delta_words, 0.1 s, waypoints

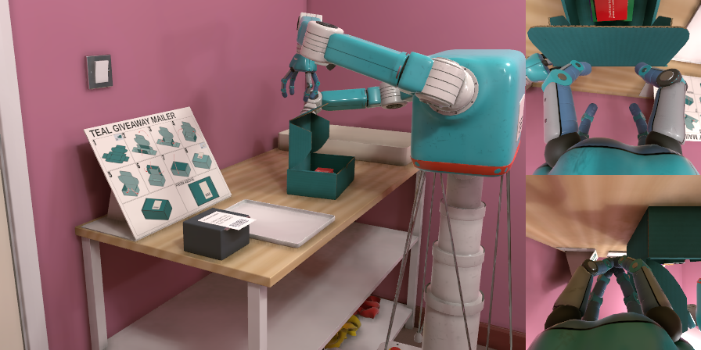R 117 438 1935, -31 61 -73, 49 -55 -67, 0, tips 0 -7 124, 8 0 124, 0 6 124, -7 0 125. L 113 240 1792, -13 99 5, 39 10 -92, 79, tips 0 46 123, 47 0 123, 0 -46 123, -46 0 123. Base. Camera 535, 0 27 96, 100 0 0

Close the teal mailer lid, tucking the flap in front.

R right 0t500505497i493500496m500492496r509500495 L right 0 tipaway 0 close 1t500500500i500500500m500500500r500500500 B500500500
